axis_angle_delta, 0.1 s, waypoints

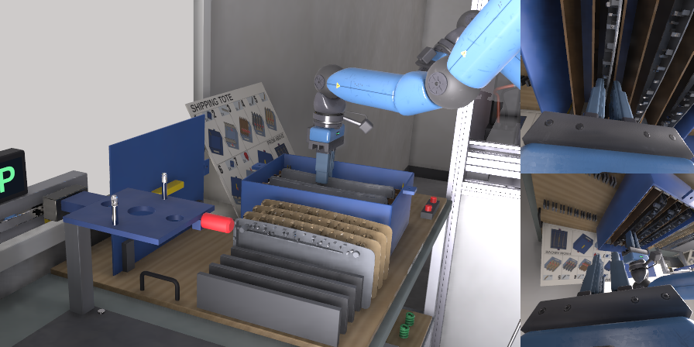R 538 -121 307, 41 52 -75, -79 61 0, 16. L 604 116 128, 0 1 -100, -23 97 1, 13. Base. Camera -178 1218 549, 64 -71 -30, -74 -67 3

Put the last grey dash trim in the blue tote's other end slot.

right position: 0.0 0.0 -0.1
left position: 0.0 0.1 0.0; rotation: -0.31 0.77 0.55 0.8
base: 0.0 -0.1 0.0
